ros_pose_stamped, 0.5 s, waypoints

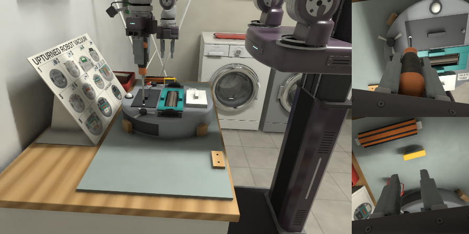R 460 -213 170, 0 0 -100, -100 1 0, 32. L 514 150 241, 0 0 -100, -31 -95 0, 30. Base. Camera 386 914 436, 2 -89 -46, -100 -4 3
right_pose: {position: {x: 0.4600, y: -0.2134, z: 0.1698}, orientation: {x: 0.704, y: -0.711, z: -0.003, w: 0.000}}
right_gripper: {position: 0.0321}
left_pose: {position: {x: 0.5145, y: 0.1502, z: 0.2412}, orientation: {x: 0.987, y: -0.159, z: 0.001, w: 0.000}}
left_gripper: {position: 0.0298}
base: {forward: 0.0000, left: 0.0000, turn_left: 0.000}

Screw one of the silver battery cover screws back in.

right_pose: {position: {x: 0.4601, y: -0.2134, z: 0.1697}, orientation: {x: 0.704, y: -0.710, z: -0.004, w: -0.002}}
left_pose: {position: {x: 0.5131, y: 0.1496, z: 0.2349}, orientation: {x: 0.853, y: -0.522, z: 0.000, w: -0.001}}
left_gripper: {position: 0.0205}
base: {forward: 0.0000, left: -0.0004, turn_left: 0.000}
